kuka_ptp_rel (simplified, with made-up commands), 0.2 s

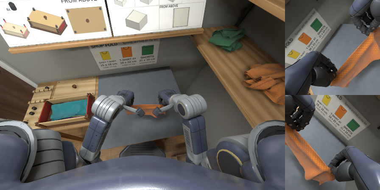R joints -8 -5 -13 138 -2 -96 1, 333 -108 215, 0 1 -100, 95 30 0, 0, tips 11 51 120, 19 55 126, 4 59 127, -13 49 121, -28 51 109. L joints -62 -2 27 136 -12 -98 15, 329 65 216, 0 0 -100, -97 26 0, 0, tips 15 -48 121, 22 -57 126, 3 -53 125, -13 -49 122, -28 -51 109. Torso joints 660. Base. Head 0 60. Camera 98 -5 724, 50 0 -87, 0 -100 0

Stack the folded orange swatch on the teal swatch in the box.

R: PTP_REL {A1 -0.08, A2 0.01, A3 -0.07, A4 0.00, A5 -0.11, A6 -0.02, A7 0.09}
L: PTP_REL {A1 0.06, A2 -0.10, A3 0.06, A4 0.07, A5 0.12, A6 0.05, A7 -0.03}
SET_base({forward 0.0, left 20.1, turn_left 0.38})
